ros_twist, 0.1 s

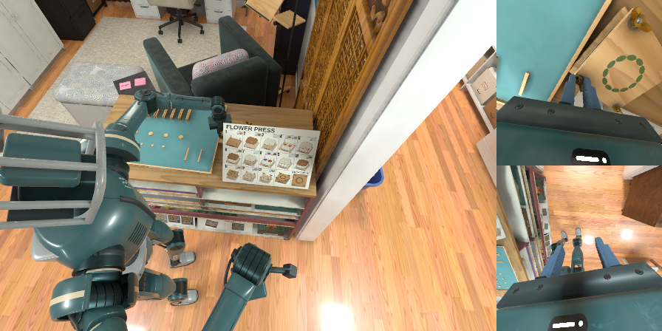R 421 -245 1243, 0 0 -100, -1 -100 0, 58. L 437 494 932, 1 0 -100, 100 -1 1, 15. Base. Camera 388 -328 1952, 12 51 -85, 98 -21 1

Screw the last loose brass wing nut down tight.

right_twist: {linear: {x: 0.000, y: 0.000, z: 0.000}, angular: {x: 0.00, y: 0.00, z: 0.00}}
right_gripper: {position: 0.058}
left_twist: {linear: {x: 0.000, y: 0.000, z: 0.000}, angular: {x: -0.01, y: 0.00, z: -2.08}}
left_gripper: {position: 0.014}
cmd_vel: {linear: {x: 0.000, y: 0.000}, angular: {z: 0.00}}
